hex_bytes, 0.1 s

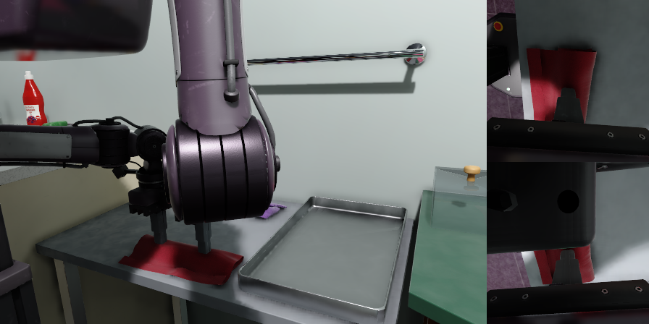R -93 343 668, 0 100 0, 47 0 88, 0. L -194 343 718, 0 100 1, 47 0 88, 0. Base. Camera 1104, -1 25 97, 100 4 0

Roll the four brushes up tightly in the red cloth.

8048117FC800800800FC380680D803800800800F87800800800
